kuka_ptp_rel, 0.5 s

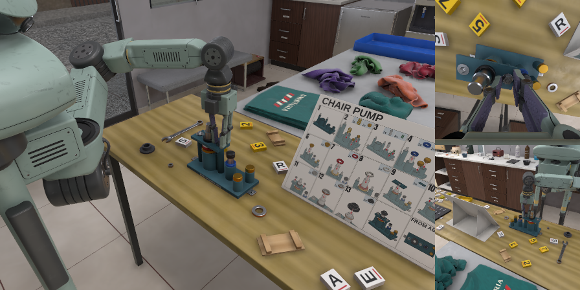R joints -60 110 72 119 64 95 -76, 612 -36 134, 0 0 -100, 22 -97 0, 22. Torso joints 579. Base. Camera 83 -575 598, 58 61 -54, 71 -70 -2

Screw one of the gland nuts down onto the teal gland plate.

PTP_REL {A1 -0.30, A2 0.60, A3 0.28, A4 -0.04, A5 -0.52, A6 -0.67, A7 -59.31}
GRIP(21.1)
